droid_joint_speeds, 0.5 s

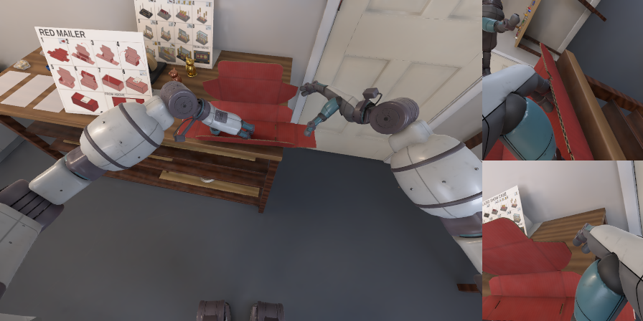R joints 43 47 -15 114 68 -48 50, 705 -186 901, 7 81 -58, 100 -8 0, 119, tips 21 -44 131, 30 159 130, 6 158 133. L joints 68 41 -49 110 70 -59 -54, 681 51 800, 40 -8 -91, 10 99 -4, 102, tips 15 2 153, 28 -123 154, 6 -119 154. Torso joints 408. Base. Camera 212 2 1346, 54 2 -84, 3 -100 0

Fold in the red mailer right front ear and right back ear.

[-0.03, -0.02, -0.02, -0.05, 0.00, 0.05, -0.06, 0.00, 0.001, -0.001, -0.004, 0.000, 0.000, 0.000, 0.000, 0.000, 0.000, 0.00, 0.00, 0.00, 0.00, 0.00, 0.00, 0.00, 0.14, 0.000, 0.000, 0.000, 0.000, 0.000, 0.000, 0.000, 0.000, 0.000, 0.000, 0.000, 0.000, 0.000]
